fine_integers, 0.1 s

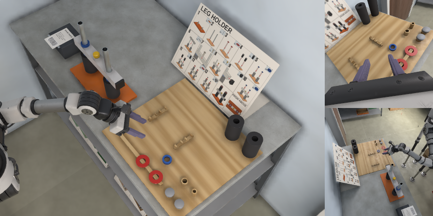R 714 -37 909, 53 -51 -68, -70 -72 0, 51. Camera 324 -583 2039, 37 41 -83, 74 -67 0
71359,-3742,90869,24359,-9874,10664,5087

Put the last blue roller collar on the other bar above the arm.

72192,-9025,88832,24032,-10230,10644,5141
